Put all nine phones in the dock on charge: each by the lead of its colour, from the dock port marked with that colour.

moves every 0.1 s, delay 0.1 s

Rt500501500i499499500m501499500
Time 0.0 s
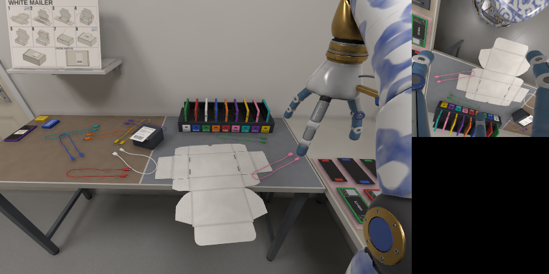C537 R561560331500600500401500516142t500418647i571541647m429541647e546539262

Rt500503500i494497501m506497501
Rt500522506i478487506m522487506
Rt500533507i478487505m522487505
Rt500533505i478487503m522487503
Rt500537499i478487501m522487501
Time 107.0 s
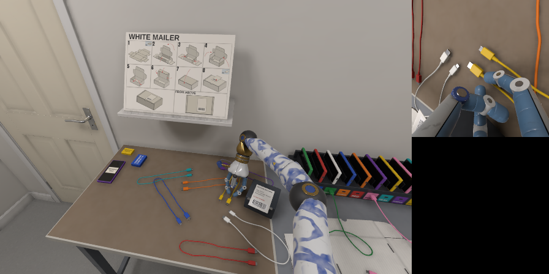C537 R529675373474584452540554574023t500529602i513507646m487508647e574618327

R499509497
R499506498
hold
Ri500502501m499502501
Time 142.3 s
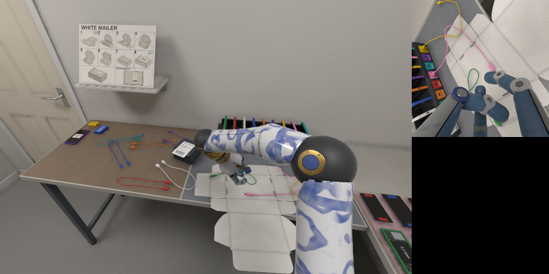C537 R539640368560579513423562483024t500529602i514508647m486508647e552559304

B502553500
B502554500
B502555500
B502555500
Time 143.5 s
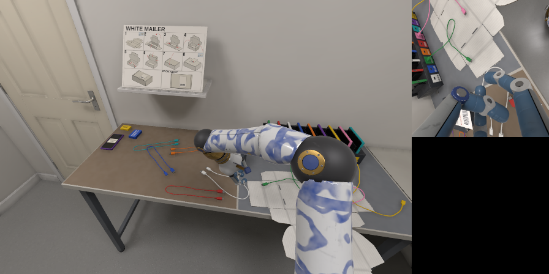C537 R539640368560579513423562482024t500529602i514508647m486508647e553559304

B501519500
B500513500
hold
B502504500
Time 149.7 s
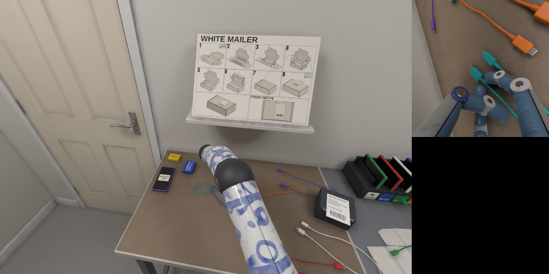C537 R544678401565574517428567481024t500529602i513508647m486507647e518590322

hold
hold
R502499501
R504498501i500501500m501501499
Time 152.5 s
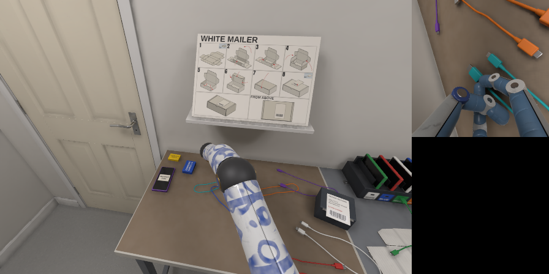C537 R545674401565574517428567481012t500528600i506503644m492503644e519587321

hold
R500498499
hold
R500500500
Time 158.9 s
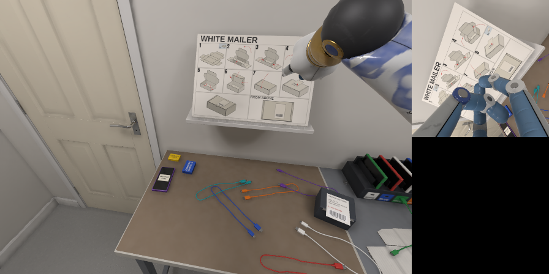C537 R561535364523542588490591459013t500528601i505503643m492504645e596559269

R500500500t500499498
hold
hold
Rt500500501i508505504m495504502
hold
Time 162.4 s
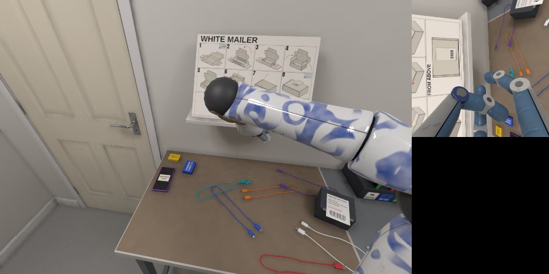C537 R544583364555567550443574464023t500528603i513508647m487507646e571549281

R493551523493512512500
R490559522493514511500e488518539
R487565520493515508500e481520539
R484568516493516505500e474522539
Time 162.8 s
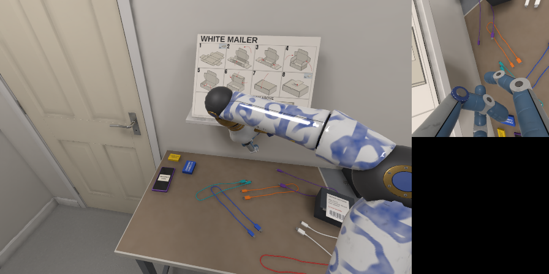C537 R540611373552580529425559472023t500528603i513508647m487507646e565557298

R483565512494515502500e470522535
R484559508495514500500e468521531
R486551505497513498500e468520525
R488541503499511496500e471517519
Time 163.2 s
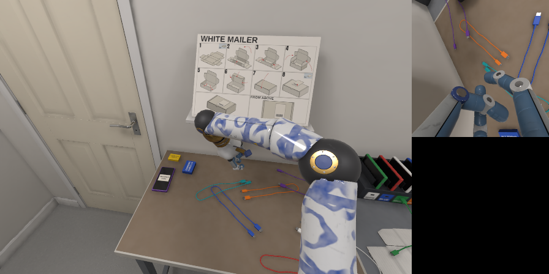C537 R534634376556582513420557483023t500528603i513508647m487507646e552567311

R491530501501508496500e476513513
R495518500501504497500e485507506
R498509500500502499500e493504503
hold
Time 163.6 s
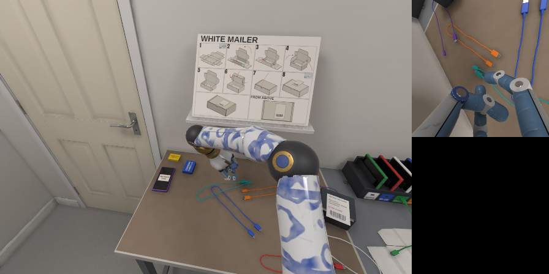C537 R531645377561579507422562491023t500528603i513508647m487507646e545571315

hold
hold
hold
R501506504
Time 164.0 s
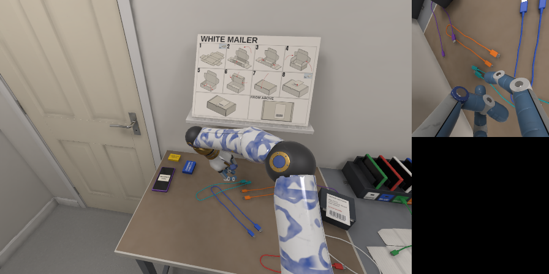C537 R531646377561579507422561491023t500528603i513508647m487507646e545571315

R502515508
R502525514
R503532518
R503535519
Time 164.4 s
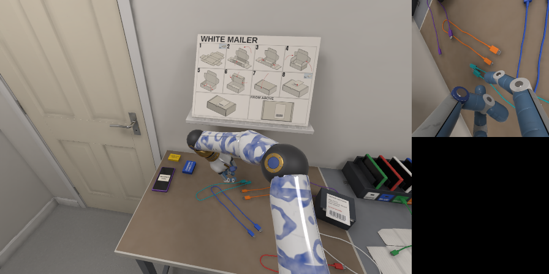C537 R532655382561579506422561491023t500528603i513508647m487507646e543578320

R503533518
R502527515
R502519511
R501510505
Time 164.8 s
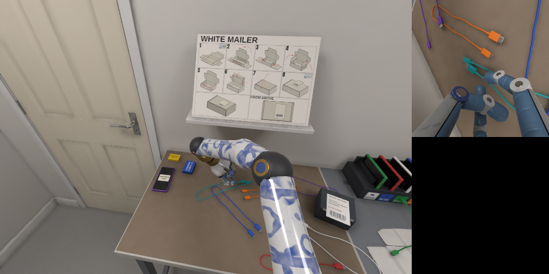C537 R533667389561579506422562491023t500528603i513508647m487507646e541587325

hold
hold
hold
R506503505501497499500
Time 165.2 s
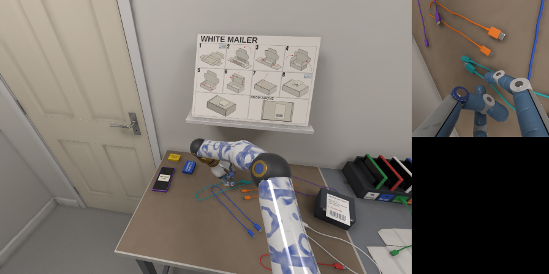C537 R533668389561579506422561491023t500528603i513508647m487507646e541588325

R513507509501495497500t500500499
R518512512501494496500
R518515512501493497500
R513514508501495498500t500500501
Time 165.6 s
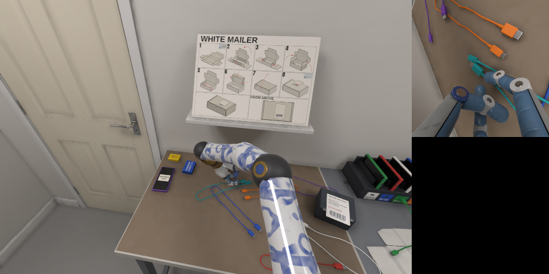C537 R539673394564576513425565485023t500528602i513508647m487507646e543590326

R507511504t500500501
R504510502
R503509500500499500500t500500499
R503505500
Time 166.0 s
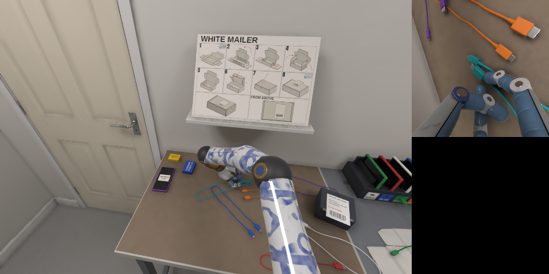C537 R542678395564575514426566484023t500528602i513508647m487507646e543592327

hold
R500500500t500500501
Rt500500501
Ri500501500
R500502500
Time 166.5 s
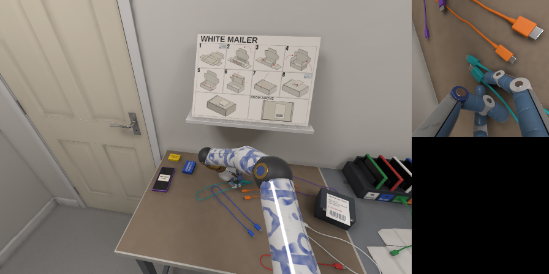C537 R542678395564575515426566484023t500528603i513507647m487507646e544592327

R500504500i500502500
Rt500500499
Ri501505501m499503501
Ri501507502m498505502
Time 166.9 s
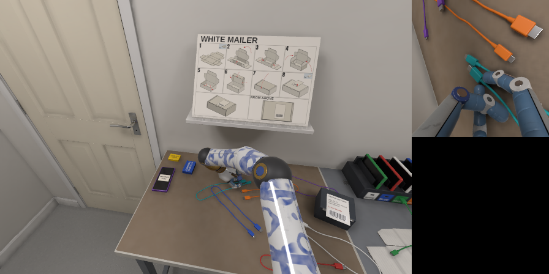C537 R542678395564575515426566484022t500528602i513506646m487506646e543593328

Ri501509502m498507502
Ri501511503m497509503
R503500501t500499498i501511503m497510503
R504498501
R504501501
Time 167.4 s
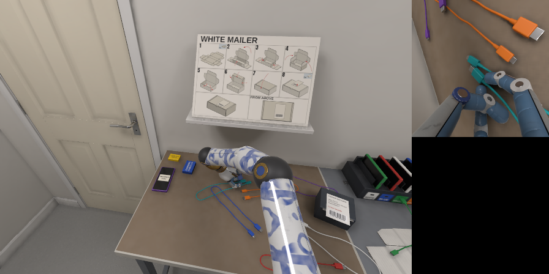C537 R543677395564575515426566484025t500527600i513511647m487511647e544592328

R502505501
Ri501493499m499493499
Ri502490498m498490498
Rt500501501i502490498m499490498
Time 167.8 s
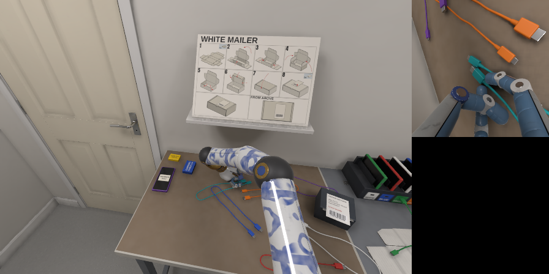C537 R543678395564575515426566484021t500527600i513506646m486506646e544592327

Ri502494498m499494498
Rt500501502i500502500m501502500
Ri499506501m501506501
R500499500t500499499i499507502
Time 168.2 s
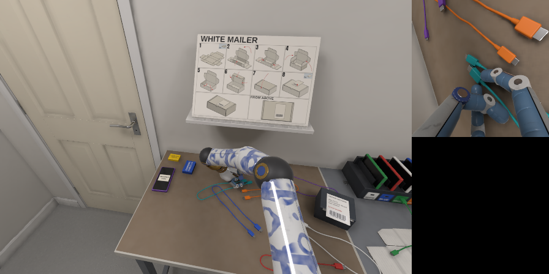C537 R543679395564575515426566484022t500528602i514503645m487504645e544593327

R500497500m500504501
R500497500t500499498
Rt500500499
hold
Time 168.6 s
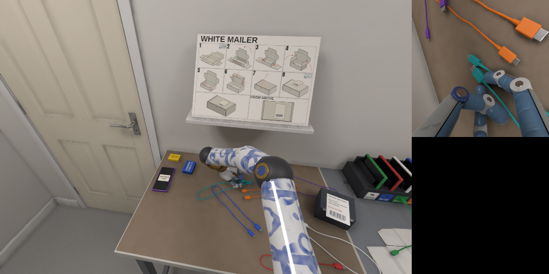C537 R543678396564575515426566484023t500528600i514507647m487507646e544592327

Rt500501501
hold
Rt500501502i490495495m510495496
Rt500500502
Ri490495496m509495496
Rt500500501i492495496m508495496
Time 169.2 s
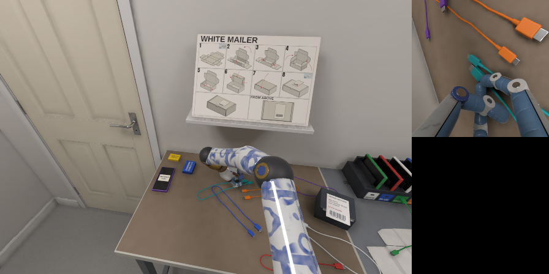C537 R543678396564575515426566484012t500528602i507503643m494503644e544592327

hold
Rt500500497
Rt500499498
Rt500499498
Rt500499499
Rt500500499
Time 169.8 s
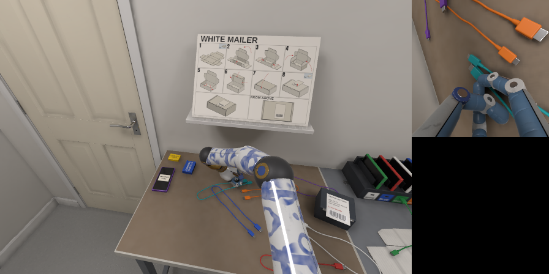C537 R543678396564575515426566484010t500528599i506500643m494500643e544592327

hold
Rt500500501
hold
R500498500t500501503
R500495500t500501501
R500492499t500500498
R500489499
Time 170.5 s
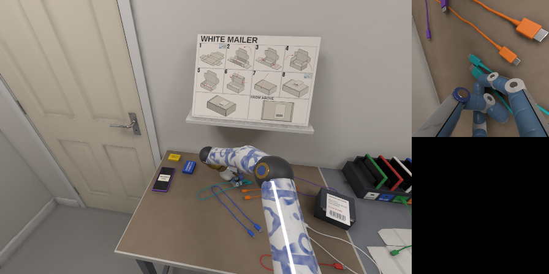C537 R543676395564575515426566484011t500528601i506500643m494500643e544591327

R500488500
R500490500
R500493500
Rt500500501
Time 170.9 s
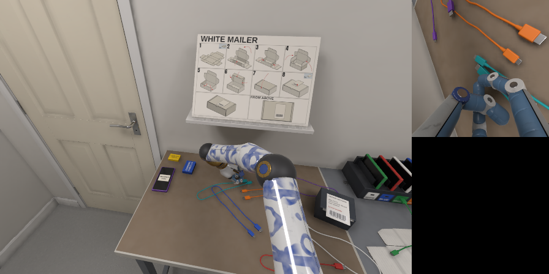C537 R543672395564575515426566484010t500528599i506500643m494500643e545589326

hold
Rt500500502
Rt500500502
Ri507507503m492507503
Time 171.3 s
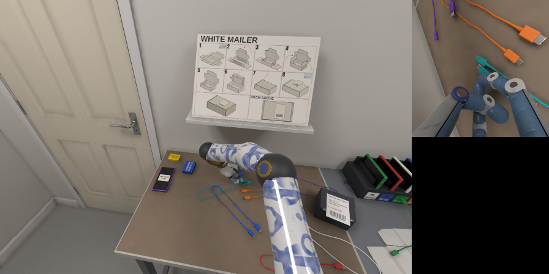C537 R543672395564575515426566484010t500528601i506500643m494500643e545589326

Rt500500498i507507504
hold
hold
Rm499501501
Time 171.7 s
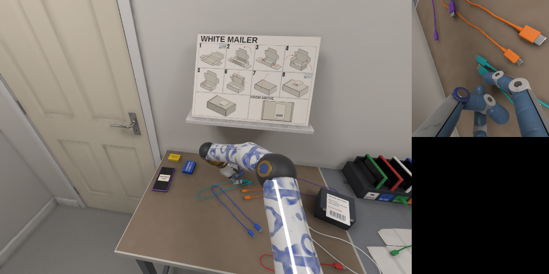C537 R543672395564575515426566484023t500528599i513507647m486507647e545589326

hold
Rt500500501
hold
Rt500500502
Rt500500502
Rt500500502
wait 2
R497495498500499500500
R493490496500497501500
R486488492499493502500
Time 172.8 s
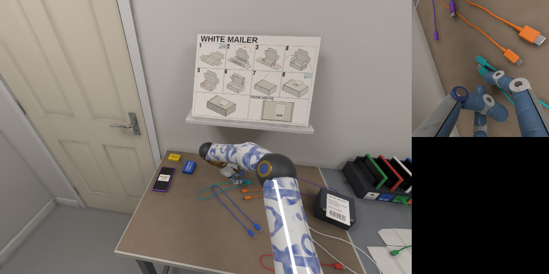C537 R542671395564575515426566483023t500528602i513507647m486507647e545587325

R481489489499490503500e506484492
R482495490499491503500
R489501494499495502500
R495502497499498502500
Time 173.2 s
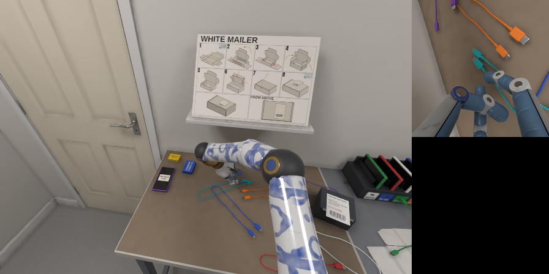C537 R535667391559578522427563473023t500528602i513507647m486507647e546582323

R498501499500499501500
hold
hold
R507505504500503500500
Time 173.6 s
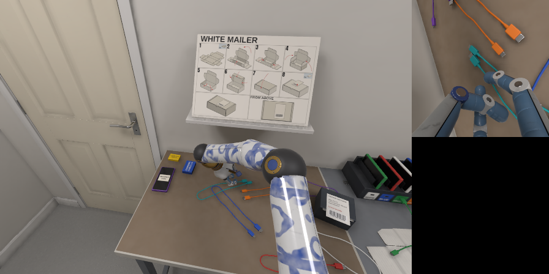C537 R534668391558578523427562472023t500528602i513507647m486507647e546581322

R514510508500506499500
R518515511499507499500
R517517511499506499500
R512516507500504500500
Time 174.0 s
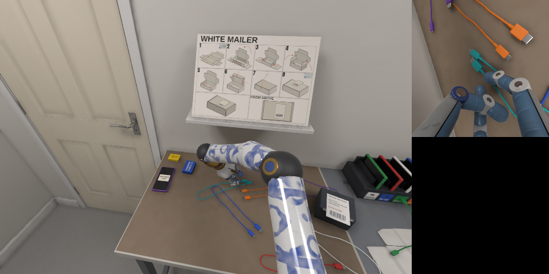C537 R540673394560578517425562478023t500528602i513507647m486507647e547588326

R506513503
R506507501
R508504501
R506503501
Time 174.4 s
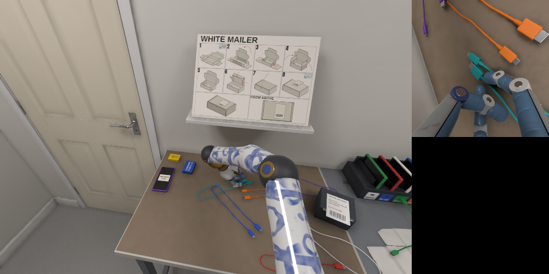C537 R544677396560578516425562480023t500528602i513507647m486507647e548591327

R502503500
hold
Ri501502500m500502500
Ri502504500m500503500
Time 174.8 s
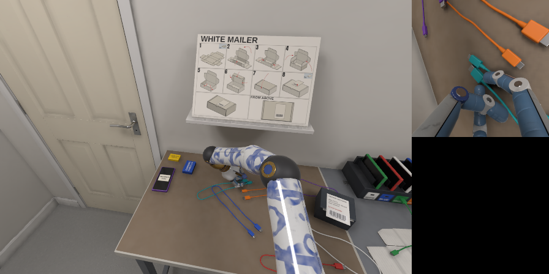C537 R545678396560578516425562480022t500528602i513506646m487506646e548591327

Ri502505500m500505500
Rt500500499i502506501m500506501
Rt500500498i503506502
Rt500500499i502505503m499506502
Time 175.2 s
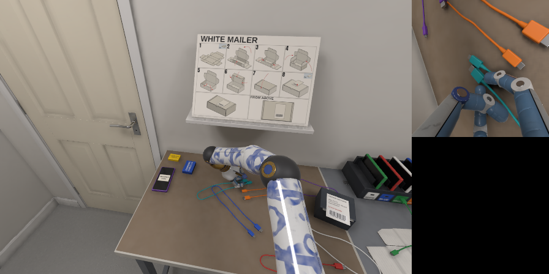C537 R545678396560578516425563480023t500528602i513508646m487508646e548591327

R500502500
R500503500
Rt500500502i500499501m499498501
Ri501498501m498498501
